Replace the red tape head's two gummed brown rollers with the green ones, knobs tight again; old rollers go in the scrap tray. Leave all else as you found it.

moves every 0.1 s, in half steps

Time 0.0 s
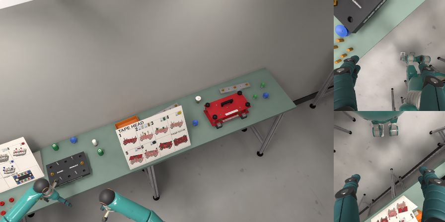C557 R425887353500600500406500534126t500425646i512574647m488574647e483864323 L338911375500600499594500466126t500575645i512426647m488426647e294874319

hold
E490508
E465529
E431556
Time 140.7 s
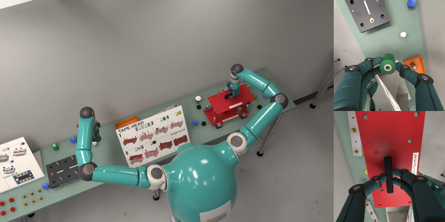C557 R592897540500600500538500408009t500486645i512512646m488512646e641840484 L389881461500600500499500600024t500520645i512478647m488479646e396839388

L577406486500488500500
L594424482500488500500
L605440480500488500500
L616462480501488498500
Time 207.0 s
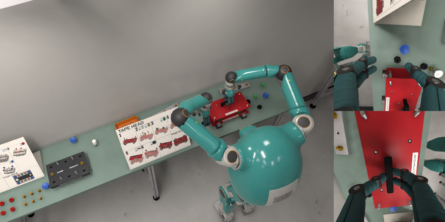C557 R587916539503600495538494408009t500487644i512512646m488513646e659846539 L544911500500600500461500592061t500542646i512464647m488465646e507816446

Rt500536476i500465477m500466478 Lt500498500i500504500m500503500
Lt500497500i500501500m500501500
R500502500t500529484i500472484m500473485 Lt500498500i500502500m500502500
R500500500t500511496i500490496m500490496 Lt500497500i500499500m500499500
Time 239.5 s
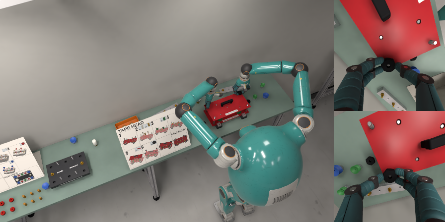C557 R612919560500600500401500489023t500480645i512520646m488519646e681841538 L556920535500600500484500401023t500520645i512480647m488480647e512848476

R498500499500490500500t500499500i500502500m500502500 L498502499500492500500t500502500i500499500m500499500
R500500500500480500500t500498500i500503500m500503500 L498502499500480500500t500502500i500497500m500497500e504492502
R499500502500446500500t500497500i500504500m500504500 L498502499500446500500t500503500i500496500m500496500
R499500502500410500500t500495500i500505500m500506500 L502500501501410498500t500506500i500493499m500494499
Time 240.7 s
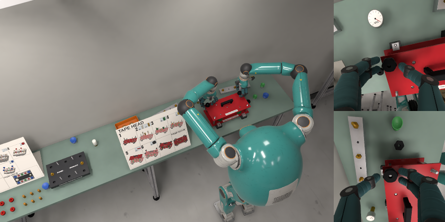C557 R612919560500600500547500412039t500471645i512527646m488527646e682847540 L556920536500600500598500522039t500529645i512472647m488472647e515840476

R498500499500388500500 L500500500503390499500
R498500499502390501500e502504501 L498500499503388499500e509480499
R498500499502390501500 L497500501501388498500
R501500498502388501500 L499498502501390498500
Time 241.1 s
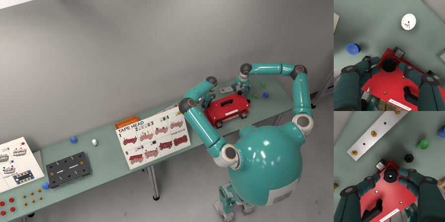C557 R611919560500600500597500474039t500471645i512527646m488528646e682849540 L555920536500600500550500587039t500529645i512472647m488472647e517837476

R501502498500388500500 L500500500501390498500
R501500498501388498500 L500500500502388501500e515476500
R500500500500388500500 L498500499502388501500
R501500498500390500500 L498498499503390499500
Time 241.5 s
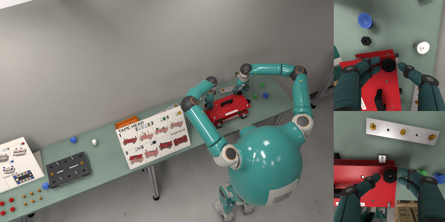C557 R612919560500600500589500545039t500471645i512527646m488528646e683851541 L555920536500600500480500598039t500529645i512472647m488472647e520833476

R501502498502390501500e502504501 L500500500501390498500
R501500498502388501500 L500500500501388498500
R502498501500388500500 L498500499501388498500e522474500
R502500501500396500500 L499500497501396498500
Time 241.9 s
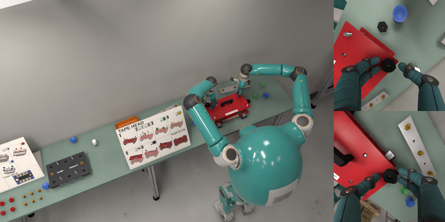C557 R612919560500600500518500598039t500471645i512527646m488528646e683853541 L555920536501600500410500543039t500529645i512472647m488472647e523828476

R500500500500434500500 L500498500502434501500
hold
hold
hold
Rt500508500i500493500m500492500 Lt500493501i500508500m500509500
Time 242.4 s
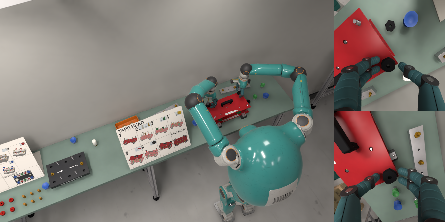C557 R612919560500600500499500600039t500471645i512527646m488528646e683853541 L555920536500600500403500525039t500529645i512472647m488472647e525826476

R500498500500502500500t500512500i500489500m500488500 L500500500500504500500t500489501i500512500m500512500
R500498500500506500500t500512500i500489500m500488500 L500500500498506499500t500489500i500512500m500512500
R500500500500510500500t500504499i500498500m500498499 L500500500498510499500t500496499i500503499m500504499
R500500500500518500500t500520491i500488495m500485494 L500502500500516500500t500481491i500514494m500516493
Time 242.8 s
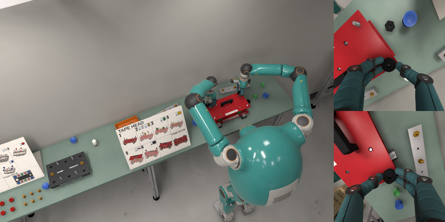C557 R612919560500600500503500600025t500478646i512520647m488521647e683853541 L555920536500600500404500529025t500522646i512480647m488479648e525827476

R500502500500530500500t500535479i500475488m500473486 L500502500500530500500t500467480i500525487m500527486
R499500502500564500500 L500500500500564500500t500465479i500526487m500528486
R499498502500600500500t500531484i500477491m500474489 L502498501499596502500t500463478i500528487m500531485
R499498502500618500500t500534481i500474489m500471487e496486498 L502498501499612502500i500529487
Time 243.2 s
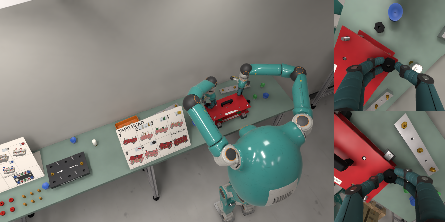C557 R612919560500600500537500593021t500481644i512518645m488520646e683853541 L555920536501600500420500560021t500519644i512482645m488481646e522830476

R499498502500620500500t500537477i500471487m500468485 L502498501499616502500t500460474i500532484m500534482
R499498502500620500500t500540473i500468484m500465482 L503498499499616502500t500460473m500535482
R499498502500620500500 L503498499497616501500
R499498502499620502500e499486497 L503498499497616501500e491516501
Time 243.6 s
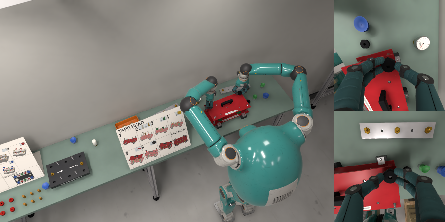C557 R611919560500600500598500519021t500481644i512518645m488520646e682851541 L555920536500600500503500600020t500519644i512482646m488481646e518835477

R500498500499620502500t500540474 L503498499499618502500
R500498500499620502500 L502498496500618500500
R500498500498620499500 L502498496498616499500
R500498500500620500500 L502500496499616502500e492514499
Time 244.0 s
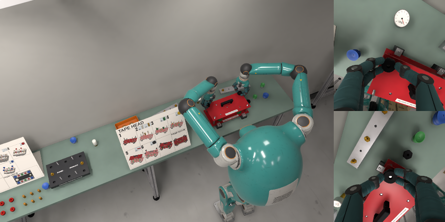C557 R612919561500600500583500445020t500481644i512518645m488520646e682849540 L556920536500600500571500570020t500519644i512482646m488481646e516839477

R500498500500620500500 L501500496499616502500
R500498500499620502500e499484497 L500498496497616501500
R498498499499620502500 L499498497497616501500
R498498499502620501500 L499500497498616499500e492512499
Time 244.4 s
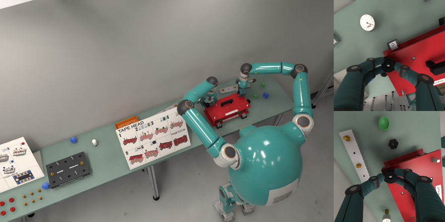C557 R612920561500600499499499400020t500481644i512518645m488520646e682846540 L556920536500600500598500481020t500519644i512482646m488481646e514842477

R498498499500620500500 L499498497498616499500
R498498499500622500500 L497498497498616499500
R496498500500614500500 L497500497499618502500
R497498501500572500500 L496500498499618502500
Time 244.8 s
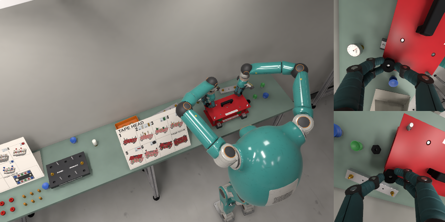C557 R613920560500600499430500429020t500481644i512518645m488520646e681844539 L556920535500600500559500419020t500519644i512481646m488481646e513846476

R497498501502528501500 L498500499497610501500t500461475i500534483e498508499
R497498501502508501500 L498500499498570499500
hold
hold
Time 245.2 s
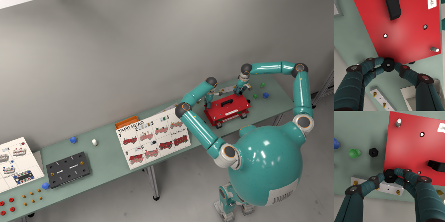C557 R613919560500600500417500445020t500481644i512518645m488520646e682843539 L555920535500600501501501400020t500518644i512480646m488482646e512847476

hold
Rt500522490i500483494m500481493 L502498501t500478490i500519493m500518493
R497496503t500499500i500499500m500499500 Lt500499500i500501500m500501500
Rt500499500i500501500m500501500 Lt500501500i500499500m500499500
Rt500498500i500503500m500503500 L502496501500502500500t500502500i500498500m500498500
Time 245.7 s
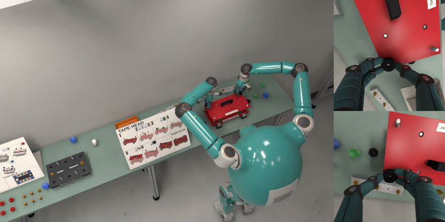C557 R612919560500600500416500445025t500478645i512519646m488521646e681843539 L555920535500600501501500400024t500521645i512478647m488480647e512847476

R499492502500500500500t500498500i500503500m500504500 L503484499500484500500t500503500i500497500m500497500
R500486500500496500500t500493500i500508500m500508500 L501468498500460500500t500508500i500492500m500491500
R500478500500488500500t500486500i500514500m500511500 L499452497500432500500t500513501i500488500m500486500
R503476499500480500500t500489500i500512500 L497448492500408500500i500491500m500489500
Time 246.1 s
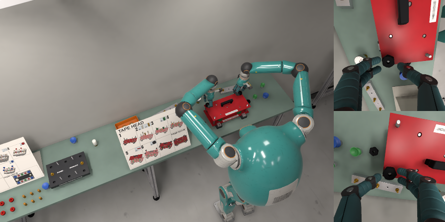C557 R612916560500600500418500442039t500471645i512527646m488528646e681842539 L556914535500600500529500404039t500528645i512471647m488472647e512843475

R504470500500472500500i500507500m500506500 L494448483503398499500e497456480
R510466497500464500500 L492456473501396498500e492454471
R523464496500458500500 L488466461501396498500
R536472495500454500500 L485478453500396500500
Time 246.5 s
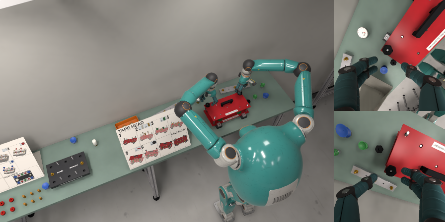C557 R615909560500600500435500424052t500465645i512534646m488533646e685840538 L554905529501600500587500451051t500535645i512467647m488466647e511834469

R548486494500450500500 L483494450500396500500
R554502494501446498500 L485508451501396498500e479478461
R550522494501444498500e545506490 L488524456501396498500e485482468
R541540495500444500500e535514495 L489538463500396500500
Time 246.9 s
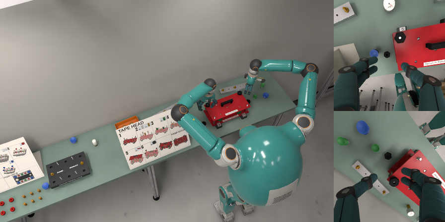C557 R624909559500600500465500406052t500465645i512534646m488533646e695840536 L551905520501600500599499516051t500535645i512467647m488466647e506830461

R527550496500444500500e524520499 L491546475502396501500
R519558497500446500500 L492554482501396498500
R510554502500448500500 L496552490503396499500
R506550500500452500500 L497556490501396498500e506504511
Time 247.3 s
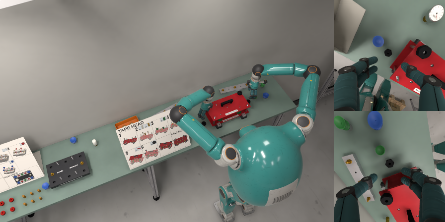C557 R630921558500600500510500401052t500465645i512534646m488533646e699845536 L549917514500600500551500586051t500535645i512467647m488466647e505831460

R503546499500460500500 L499556493501396498500
R500538500502466501500 L499554497502398501500
R500532500500474500500 L498554499502408501500
R500526500500484500500 L500548500501426498500
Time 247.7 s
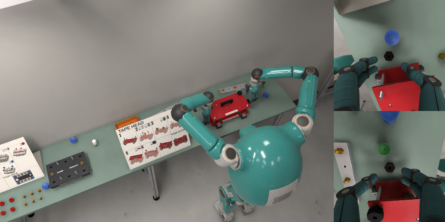C557 R630930558500600500536500407052t500465645i512534646m488533646e698850537 L549929513500600500480500598051t500535645i512467647m488466647e507833464

R500514500 L500530500501456498500
R500504500
R500500500500500500500
hold
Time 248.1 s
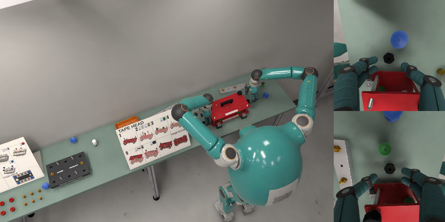C557 R630932558500600500538500408052t500465645i512534646m488533646e698851537 L549933513500600500462500592051t500535645i512467647m488466647e507834465

hold
hold
R500526500t500504500i500495500m500495500 L501528503t500495500i500505500m500505500e507508514
R500552500 L501552503
R500558500t500504500 L502556501499500502500t500495500i500505500m500505500
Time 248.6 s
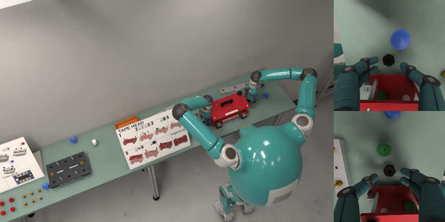C557 R630937558500600499538499408046t500467645i512531646m488531646e697854538 L549938513500600500462500592045t500532646i512469647m488469647e508836468

R499540502502500501500t500504500i500496500m500495500 L500540500t500495500i500506500m500506500
R500520500t500504500i500496500 L501522498t500495500i500506500m500506500
R501506498t500504500i500496500m500496500 L500508500t500495500i500506500m500506500
Rt500504500i500496500m500496500 Lt500495500i500506500m500506500
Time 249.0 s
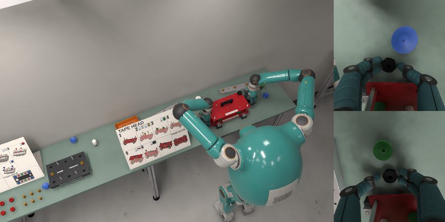C557 R630943558500600500539500408037t500472645i512527646m488526646e697857539 L549944513500600500462500592033t500526645i512476647m488475647e509839470

Rt500504500i500496500m500496500 L500500500t500495500i500506500m500506500
Rt500504500i500496500m500496500 Lt500495500i500506500m500506500
R500500500t500504500i500496500m500496500 Lt500498500i500506500m500506500
Rt500504500i500496500m500496500 Li500502499m500501499
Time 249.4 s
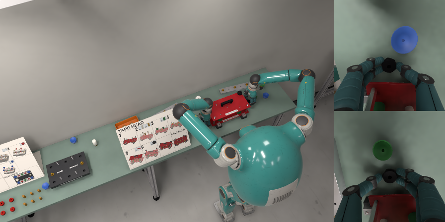C557 R630943558500600500539500408028t500476645i512522646m488521646e697857539 L549944513500600500462500592025t500523646i512480647m488480647e509839470

Rt500504500i500496500m500496500 Lt500491497i500506498m500506498
Rt500499500i500496500m500501500 Lt500483494i500511496m500510496
R500498500500498500500t500503499i500498499m500498499 Lt500479491i500515494m500515494
R500480500500494500500t500510497i500493498m500492498 L500492500t500481492i500516494
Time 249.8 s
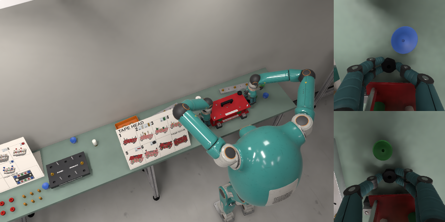C557 R630943558500600500539500408026t500477645i512520647m488520646e697857539 L549944513500600500462500592022t500520645i512481647m488481647e509839470

R500458500500486500500t500517494i500489496m500487496 L500482500t500481492m500516494
R500432500500458500500t500513496i500491497m500490497e508462490 L500474500i500517494
R500412500501430498500t500513496i500490497m500490497 L501470498m500515495
R500394500501408498500m500489497 L501462498
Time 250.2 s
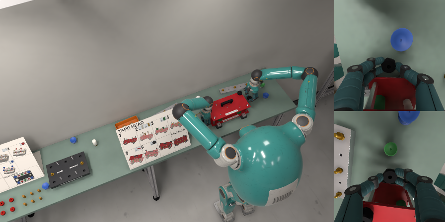C557 R630929558500600500564500423023t500479645i512519646m488519646e698850537 L549939514500600500462500592021t500520645i512481647m488481646e508837468

R499386497500396500500t500515494i500488496m500488496 L501458498
R500380496500392500500t500516493i500487495m500486495 L502450501
R500380494501392498500t500518493i500486495m500485495 L502444501500498500500
R499380493501390498500e496458488 L504444500500488500500
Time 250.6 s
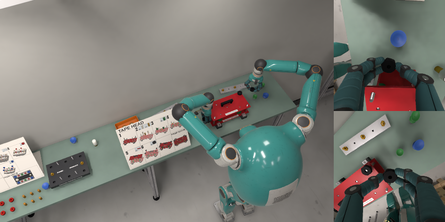C557 R630907557500600500598500481022t500480645i512519646m488519646e701841534 L550930513500600500462500592021t500520645i512481647m488481646e508832464

R496380490501390498500e492458488 L505446498500476500500
R494380487501392498500e487464490 L505452498498460499500
R493382480498392499500e484466491 L507456499501448498500
R489390468498390499500e479468494 L509462499501444498500
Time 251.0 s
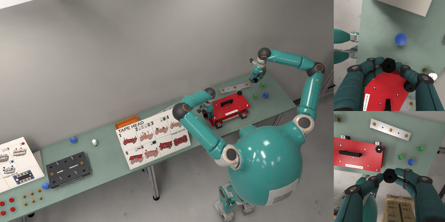C557 R629877554500600500575500566022t500480645i512519646m488519646e699833532 L551917513500600500438500578021t500520645i512481647m488481646e509825461

R484406455501390498500e478474495 L512464498500444500500
R477464439501392498500e485490500 L516462498500444500500
R475534429501392498500e494516510 L523466496500444500500e524466495
R481586445500390500500e503544519 L529478497500442500500
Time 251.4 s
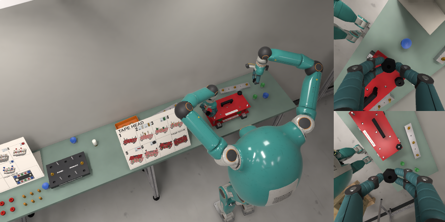C557 R624870542500600501503499600022t500480645i512519646m488519646e695831532 L554910513500600500411500546021t500520645i512481647m488481646e513819460

R490608466500392500500e507554520 L536486497500442500500
R494620483498392499500e504562521 L538500496501444498500
R494620489498392499500e505566519 L538508496503444499500
R497612492500398500500e505562515 L529518497502446501500
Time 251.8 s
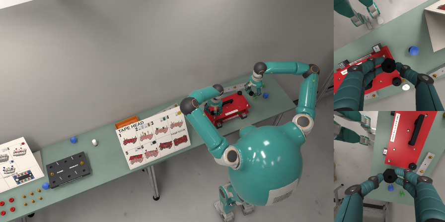C557 R623894537500600500430500571022t500480645i512519646m488519646e696844536 L562909512500600500400500505021t500520645i512481647m488481646e519814462

R498604495500406500500e504558512 L520526497500448500500
R499588497500422500500e503550510 L512530498501454498500
R498564499500440500500e504536506 L504524500501464498500
R500534500500466500500 L500514500500480500500
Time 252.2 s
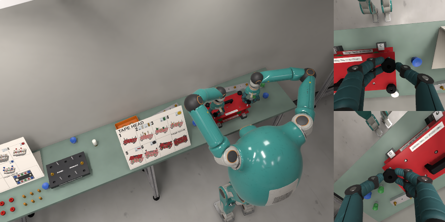C557 R622913536500600500402500520022t500480645i512519646m488519646e696855538 L565915512500600500404500471021t500520645i512481647m488481646e524813465

L500506500
R500500500
hold
R500502500
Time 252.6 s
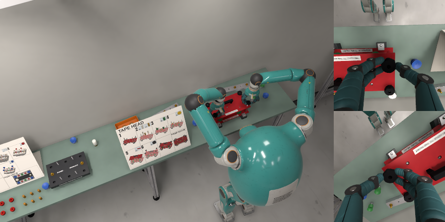C557 R622914536500600500401500515022t500480645i512519646m488519646e696855539 L565915512500600500405500469021t500520645i512481647m488481646e524813466

R500506500 L500506500
R500510500 L501512498
R499514502 L501514498
R499514502 L500514500
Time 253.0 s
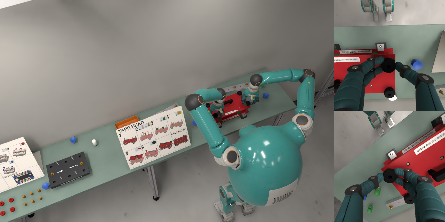C557 R622916536500600500401500516022t500480645i512519646m488519646e696856539 L565917511500600500405500469021t500520645i512481647m488481646e525814467

R500514500 L500514500
R500514500499508502500 L500512500500508500500
R501508498499550502500 L500508500500546500500
R501504498500594500500 L500504500500590500500
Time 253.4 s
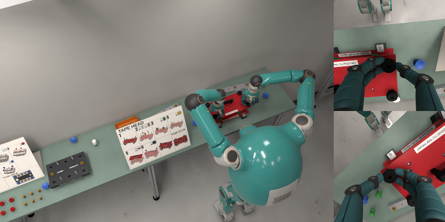C557 R622919536500600500402500522022t500480645i512519646m488519646e697858539 L565920511500600500403500475022t500520645i512481647m488481647e524816468

R500504500498614499500 L498502499497612501500
R498504499498618499500e499492502 L497502501497616501500
R498504499500620500500 L499502502499616502500
R498504499500622500500 L500502500499618502500e484522502
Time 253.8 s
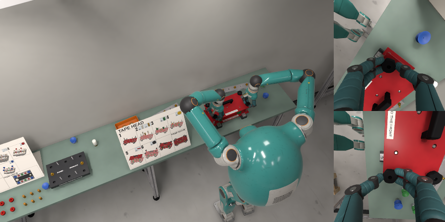C557 R622919536500600500460500592022t500480645i512519646m488519646e696856539 L565920512501600500421500561021t500520645i512481647m488481646e518823468

R498504499499622502500 L500502500499618502500
R498504499497620501500 L500502500499616502500
R497504501497620501500 L500502500499616502500
R497504501498620499500e497492501 L500502500499616502500e490520504
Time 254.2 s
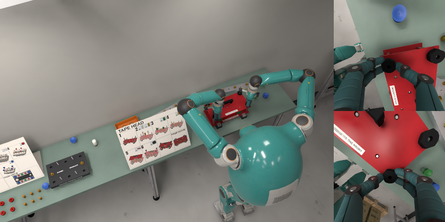C557 R622919536500600500546500589022t500480645i512519646m488519646e696856539 L566920512501600500496500600021t500520645i512481647m488482646e514828468

R497504501500620500500 L500502500499616502500
R497504501499620502500 L500502500499616502500
R499504502497620501500 L500502500499616502500e490520503
R499504502497620501500 L500502500499618502500
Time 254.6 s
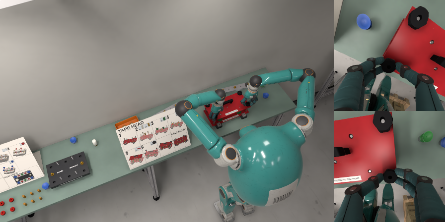C557 R622919536500600500598500522022t500480645i512519646m488519646e696854539 L566920512500600500573500568021t500520645i512481647m488481646e512832469

R499504502498620499500e498490499 L500502500497618501500
R499504502500620500500 L500502500497616501500
R499504502500622500500 L500502500499616502500e494512500
R501504503499622502500 L498504499499616502500
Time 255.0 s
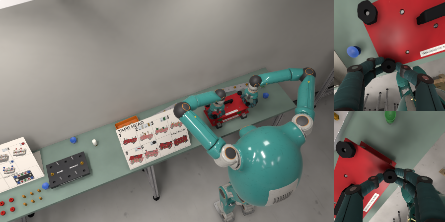C557 R622919536500600500579500438022t500480645i512519646m488519646e696853538 L566920511500600500599500488021t500520645i512481647m488481646e510835469

R501504503497620501500 L498502499497616501500
R501504503498620499500 L498502499497616501500e491516501
R501504503498620499500e498490499 L500504500497616501500
R502504501500620500500 L498502499499616502500
